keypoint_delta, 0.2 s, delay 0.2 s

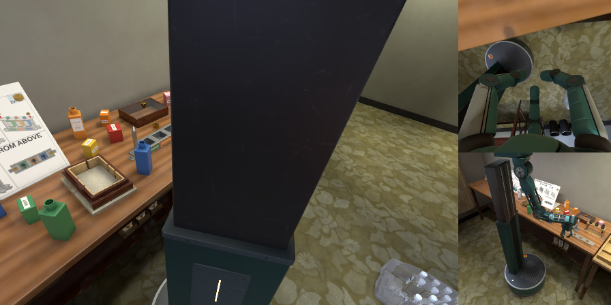R 82 526 826, -1 100 -4, 97 2 26, 27, tips 0 -24 152, 18 10 151, -18 10 151. Base. Camera 634, 7 61 79, 99 -12 0

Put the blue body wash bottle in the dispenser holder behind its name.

R393475458486499497503502503t500498501i505503502m495503502 B500500500
